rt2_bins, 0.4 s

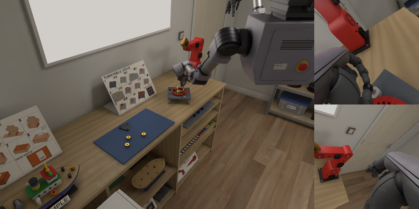R 622 38 644, 0 0 -100, 100 0 0, 96, tips 15 -12 123, 26 105 124, 5 106 125, -16 106 122, -40 102 103. L 649 310 90, 6 -3 -100, -91 40 -6, 3, tips 15 -33 108, 22 -57 109, 5 -45 63, -12 -43 56, -28 -41 51. Base. Camera -870 538 891, 84 -1 -54, -1 -100 0

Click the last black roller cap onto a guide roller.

0 128 128 128 128 128 128 0 128 128 128 128 128 128 128 128 128 128 128 128 128 128 128 128 128 121 128 128 128 255 128 128 128 128 128 128 128 128 128 128 128 128 128 128 128 128 128 128
